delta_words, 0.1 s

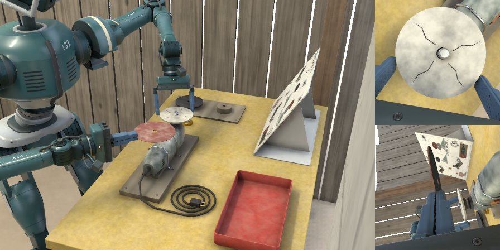R -159 682 1136, 90 1 43, -1 100 0, 0. L -41 732 1392, 6 93 -37, -98 -1 -18, 110. Base. Camera 858, 0 49 87, 100 0 0

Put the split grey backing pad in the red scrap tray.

R tipaway 0 close 1 L up 1 close 17 B500500500
